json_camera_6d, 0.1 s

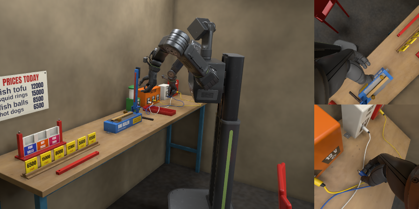R 99 -71 2393, -32 94 -8, 45 23 86, 7, tips 12 29 104, 19 49 105, 4 48 105, -8 36 47, -19 36 43. L -86 -95 1594, -74 48 47, -42 -88 23, 26, tips 12 -20 105, 20 -59 105, 5 -58 105, -9 -34 56, -18 -33 50. Base. Camera 627, 4 -97 -26
{"right": {"position": [0.099, -0.071, 2.393], "rotation": [-0.833, -0.245, 0.496, 0.448, 0.226, 0.865], "gripper": 0.007, "thumb": [0.012, 0.029, 0.104], "index": [0.019, 0.049, 0.105], "middle": [0.004, 0.048, 0.105], "ring": [-0.008, 0.036, 0.047], "little": [-0.019, 0.036, 0.043]}, "left": {"position": [-0.086, -0.095, 1.594], "rotation": [-0.528, 0.029, -0.849, -0.422, -0.877, 0.232], "gripper": 0.026, "thumb": [0.012, -0.020, 0.105], "index": [0.020, -0.059, 0.105], "middle": [0.005, -0.058, 0.105], "ring": [-0.009, -0.034, 0.056], "little": [-0.018, -0.033, 0.050]}, "base": [0.000, 0.000, 0.000]}

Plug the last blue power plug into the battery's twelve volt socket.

{"right": {"position": [0.094, -0.053, 2.400], "rotation": [-0.828, -0.254, 0.500, 0.452, 0.226, 0.863], "gripper": 0.000, "thumb": [0.014, 0.051, 0.094], "index": [0.017, 0.038, 0.100], "middle": [0.004, 0.038, 0.100], "ring": [-0.008, 0.036, 0.047], "little": [-0.018, 0.036, 0.043]}, "left": {"position": [-0.086, -0.095, 1.593], "rotation": [-0.528, 0.031, -0.849, -0.422, -0.877, 0.231], "gripper": 0.026, "thumb": [0.013, -0.019, 0.105], "index": [0.020, -0.058, 0.105], "middle": [0.005, -0.058, 0.105], "ring": [-0.009, -0.034, 0.056], "little": [-0.017, -0.033, 0.049]}, "base": [0.000, 0.000, 0.000]}
